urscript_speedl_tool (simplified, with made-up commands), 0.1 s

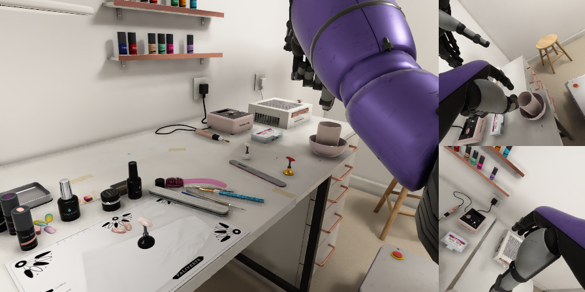R 325 15 1011, 0 100 0, -75 0 66, 168, tips 26 -18 216, 37 182 218, 7 183 219, -22 184 213, -49 181 180. L 287 170 760, 6 99 14, -43 15 -89, 0, tips 36 -100 205, 36 -158 219, 9 -70 112, -17 -66 103, -35 -67 95. Camera 314, 1 36 93, 100 -4 0

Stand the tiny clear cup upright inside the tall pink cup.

right: speedl(in_tool([0.000, 0.000, 0.000, 0.00, 0.00, 0.00]), a=5)
right: rq_move(0)
right: set_thumb([0.000, 0.000, 0.000])
right: set_index([0.000, 0.000, 0.000])
right: set_middle([0.000, 0.000, 0.000])
right: set_ring([0.000, 0.000, 0.000])
right: set_little([0.000, 0.000, 0.000])
left: speedl(in_tool([-0.062, -0.100, -0.061, -0.33, 0.04, -0.02]), a=5)
left: rq_move(255)
left: set_thumb([0.000, 0.000, 0.000])
left: set_index([0.000, 0.000, 0.000])
left: set_middle([0.000, 0.000, 0.000])
left: set_ring([0.000, 0.000, 0.000])
left: set_little([0.000, 0.000, 0.000])
